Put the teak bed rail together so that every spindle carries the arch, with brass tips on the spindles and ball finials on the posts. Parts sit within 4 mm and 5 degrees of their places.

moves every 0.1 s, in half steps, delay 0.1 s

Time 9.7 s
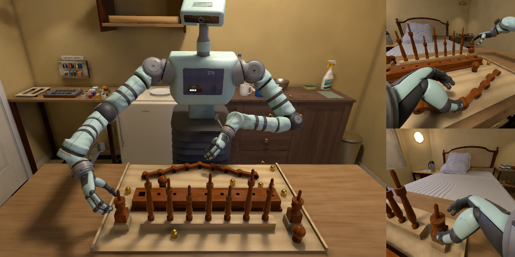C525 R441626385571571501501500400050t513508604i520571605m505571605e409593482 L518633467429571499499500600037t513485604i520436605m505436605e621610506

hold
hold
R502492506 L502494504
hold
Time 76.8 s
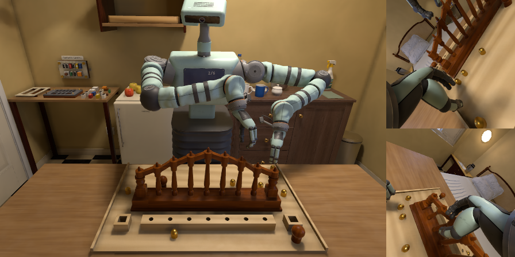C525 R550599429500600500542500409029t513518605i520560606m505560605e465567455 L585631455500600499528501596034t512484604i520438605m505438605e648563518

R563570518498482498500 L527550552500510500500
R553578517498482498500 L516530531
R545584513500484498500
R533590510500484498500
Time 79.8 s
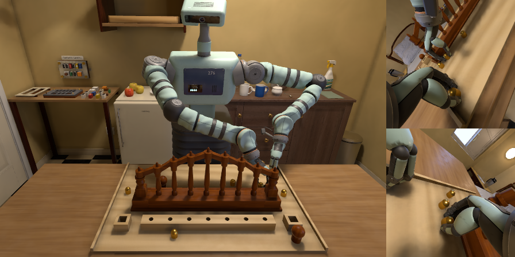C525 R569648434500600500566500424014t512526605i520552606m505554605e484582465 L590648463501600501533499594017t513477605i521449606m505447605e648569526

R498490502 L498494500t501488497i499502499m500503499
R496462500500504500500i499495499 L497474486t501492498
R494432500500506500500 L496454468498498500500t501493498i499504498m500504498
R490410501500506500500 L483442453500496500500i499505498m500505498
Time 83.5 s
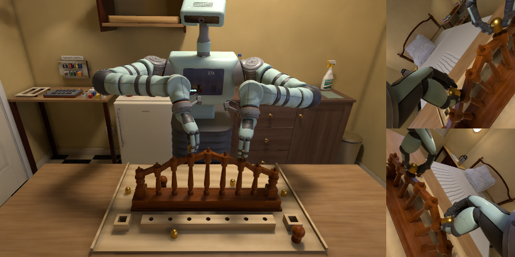C525 R501596413500600500535500406014t513526604i520552606m505554605e422554461 L542600413500600500516500599014t512474604i521449605m505448605e613568468

R500510502t500499500i500501500m500501500 L500510502t500501500i500499500m500499500
Rt500499500m500501500 Lt500501500i500499500
Rt500498500i500502500m500502500 Lt500501500i500498500m500498500
Rt500498500i500503500m500503500 Lt500502500i500497500m500497500
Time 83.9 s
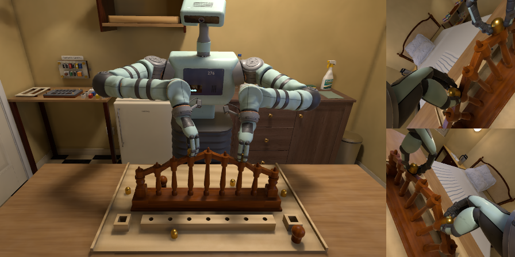C525 R501598413500600500535500406017t513525605i521553606m505555605e422556461 L542603413500600500516500599017t512476604i521447605m505446605e613570468

Rt500495500i500507500m500506500 Lt500505500i500493500m500494500
Rt500495500
Rm500502500 Lt501503500i499496500
hold
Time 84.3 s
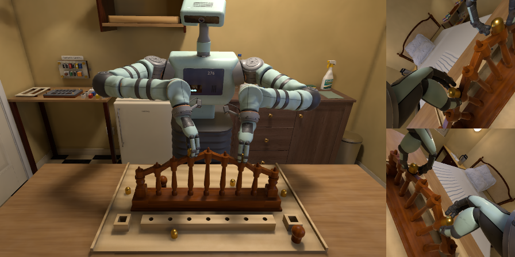C525 R501598413500600500535500406028t513520605i521559606m505561605e422556461 L542603413500600500516500599027t512480604i521441605m505441605e613570468

R498492504 L502492504498502500500
R491466509500494500500t500494499i499506499m500505500 L511468509498506498500t500501500
R481440515500486500500t500488499i499511499m500511500 L525448516498512496500m501500500
R456450535500476500500t500490500 L550466531498518496500
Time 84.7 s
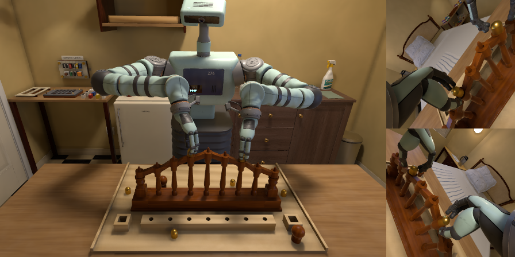C525 R499594414500600500538500408034t512516604i520563605m505563605e421554462 L544599414501600499519500598028t513481604i520440605m505440605e614568468

R433476552500468500500 L575500545498526494500
R423504557500464500500 L583526549496528492500
R425526553500462500500 L581538547496530492500
R437552544502462500500 L577552543497530492500
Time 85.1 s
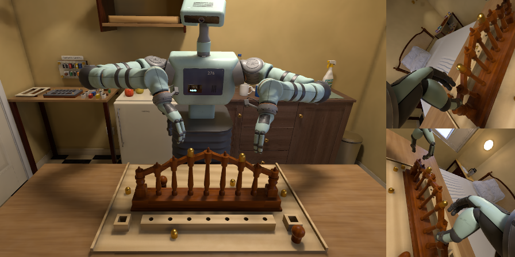C525 R485591425500600499559499419051t512508605i520571605m505571605e406552472 L560600423505600495538502593029t512481604i520440605m506440605e629567481

R450572535502464500500 L569562538497528490500
R464586526502464500500 L558574532495528490500
R475592518500464500500 L548584527496530492500
R485594513500464502500 L535592520497530492500
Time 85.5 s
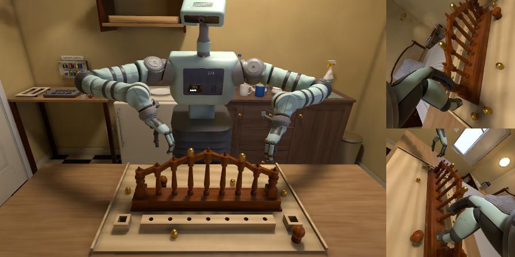C525 R475608431500600500579500439051t512508605i520571605m505571605e395560484 L575616430510599490558502582029t512482604i520440605m506440605e641569499

R491594509500464502500 L523594515497528492500
R492590506500466500500 L513590509496526492500
R496578504500472500500 L506578508496522494500
R498546504498482500500 L502544506498514496500
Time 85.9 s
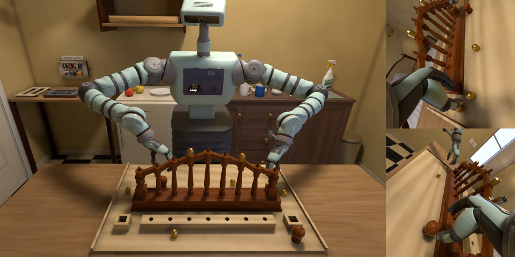C525 R473628433500600501592500462051t512508605i520571605m505571605e395571486 L580636433513598485573501568029t512482604i520440605m506440605e642576505

hold
hold
hold
R500524500 L496512500
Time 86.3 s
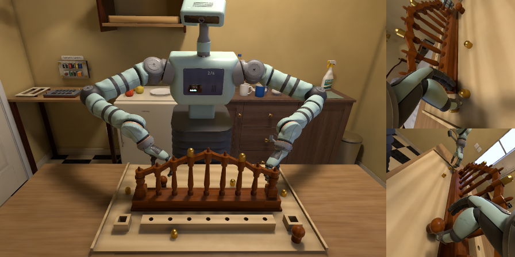C525 R473632433500600500594500467051t512508605i520571605m505571605e396575486 L580640433513598484576500565029t512482604i520440605m506440605e641579506

R502550498502500502500t500503500i500497500m500497500 L492528499t500497500i500503500m500503500
R502544498t500505500i500494500m500495500 L494534500t500495500i500505500m500505500
R500526500t500505500m500495500 L498532500t500495500i500505500m500505500
R500512504t500505500i500495500m500495500 L500518502t500496500i500505500m500505500
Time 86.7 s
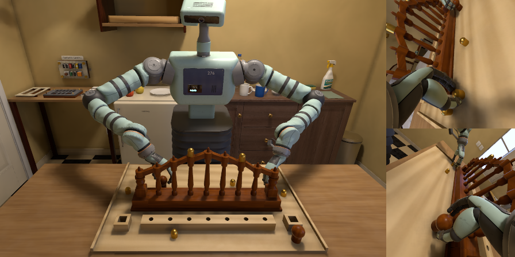C525 R473641432499600501594501467044t512511605i520567605m505568605e398580485 L579646433513598484576500565022t513478604i520444605m506443605e640583505

Rt500504500i500496500m500495500 Lt500496500i500505500m500505500
Rt500504500i500496500m500495500 Lt500496500i500505500m500506500
Rt500504500i500496500m500495500 Lt500501500i500500499m500506500
Rt500501500i500496500m500495500 Lt500496499i499502499m499502499
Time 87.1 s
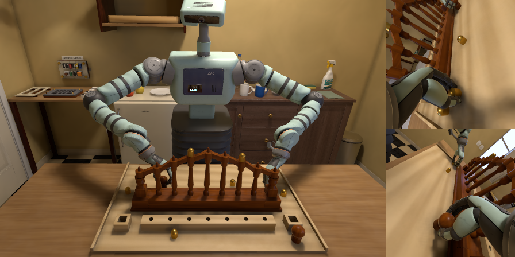C525 R474642433499600501594501467035t513515605i520563605m505563605e398581486 L579648433513598484576500565016t513476605i520447606m506448606e639585506

Rt500502499i501500500m500499499 Lt501491498i499504499m499502498
Rt501507499i500499500m500498499 Lt501490497
R500492502500502500500t501512498i500498500m500497499 L498492502500498500500t501493498i500503499
R498468500500510500500t501512498i499496499m500495499 L498464502500490500500t500493498i500504499
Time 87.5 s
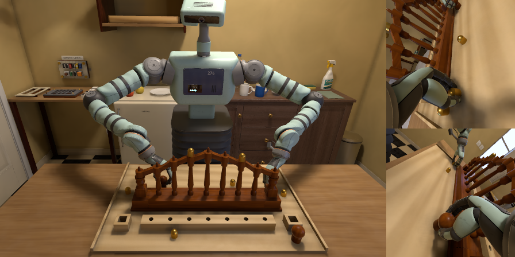C525 R474642433499600501594501466033t513516604i520562605m505561605e398581486 L579648433513598484576500565015t513475604i520448606m505448605e639585506

R498440500498518500500i499494499m500494499 L498430500500484500500
R498424500498526500500t500509498 L496406498500476500500t500493498
R496418496500532500500t500511498 L492394497500468500500m500503498
R494418492500534498500m500494498 L487390491500466500500t501491498i499505498m500504498
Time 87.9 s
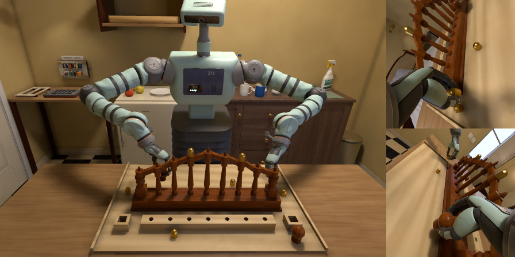C525 R473629432499600500588501452032t513517604i520561605m505561605e396574486 L578632432516598487565500576014t512475604i521448606m505448605e641580505

R489420489500536498500 L481392485500466500500i498506498
R485422483500536500500 L470398476500466500500t501490497
R481424477500534500500 L460408466500466500500
R476430469500534500500t500510498i500496499m500495498 L443430454500466500500
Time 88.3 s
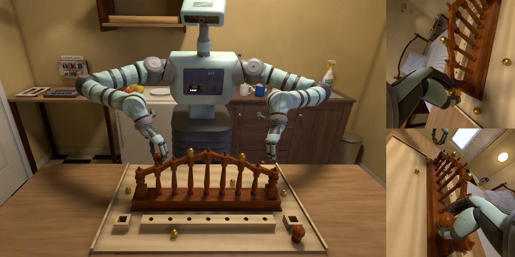C525 R470612429500600500571500430032t513517604i520561605m505561605e393564486 L573610428518598491543500590014t513475604i520448605m505448605e638572496

R470438462500534500500t500508499m500496499 L432454442500466500500
R463446454500534500500 L430478440500470500500
R459458451500534500500 L439496450498474498500
R461484454500534500500i499497500 L464502472498484498500
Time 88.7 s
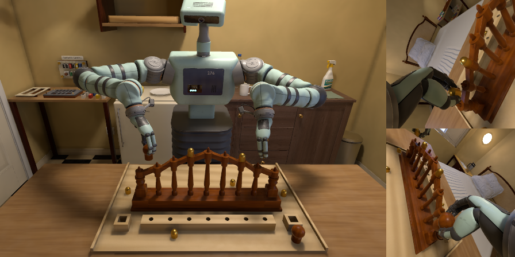C525 R463600419500600500551500414032t513516605i520561605m506561605e393556486 L559602415520598496521499598014t513475604i520448605m505448605e623570476

R470508462498530500500
R485510479498518502500t501510498i499496499
Rt501511498i500495499m500494498
Rt501510498m500495498
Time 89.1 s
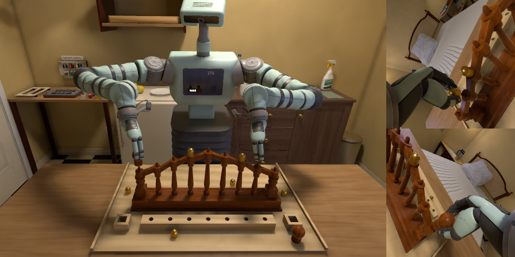C525 R457600412500600501535501406032t513517604i520561605m506561605e394556484 L556602413521598497516500599014t513475604i520448605m505448605e617570471

Rt501508499i500496500m500496499
R500498502
L500496502
Rt500508499i499496499 L502496502
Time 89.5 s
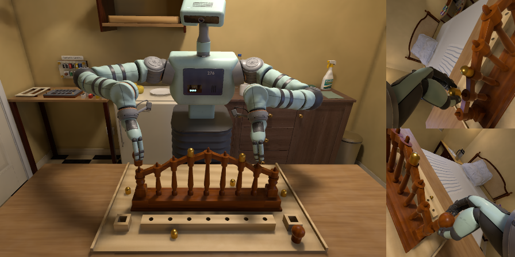C525 R457601412499600500535500406032t513516605i520561606m506561605e394556484 L556602413521598497516500599014t513475604i520448605m505448605e617571471

hold
hold
hold
R500504504 L502506504500500502500
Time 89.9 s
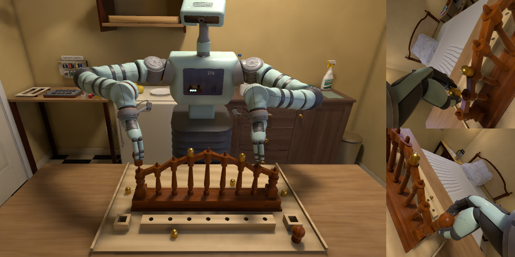C525 R457600412499600500535500406032t513516605i520561605m506561605e394556484 L556602413521598497516500599014t513475604i520448605m505448605e617570471

R500514504500500498500 L502514504
R502520504 L502520504t500491498m500504499
R502524502t500506499i500497499m500497499 L500526504t500493498i500505498m500503499
R500520502t500502500i500499500m500499500 L500520502t500498500i500502500m500501500
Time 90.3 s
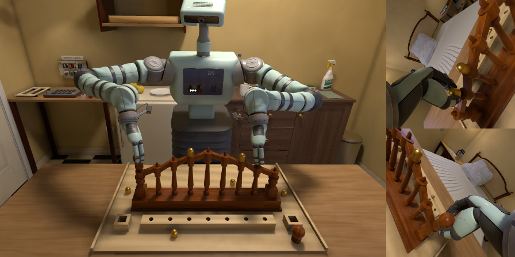C525 R457604412500600500535500406032t513516605i520561605m506561605e394558484 L557606413520598497516500599014t512475604i520448605m505448605e618572472

R500510502t500499500i500501500m500501500 L500510502t501500500i500499500m500499500
Rt500499500i500501500 Lt500501500i499498500
Rt500498500i500502500m500502500 L500500504t500501500i499498500m500498500
Rt500498500i500503500m500503500 Lt500502500i500497500m500497500
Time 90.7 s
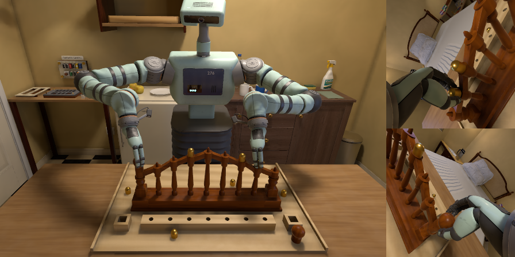C525 R457607412500600500535500406035t513514605i520562605m506562605e394560484 L556609413520598497516500599017t512477604i520446605m505447605e618574472

Rt500495500i500506500m500506500 Lt500505500i500494500m500494500
Rm500506500 L502496502m500494500
hold
R500492504t500505500i500497500m500496500 L502490502500502500500
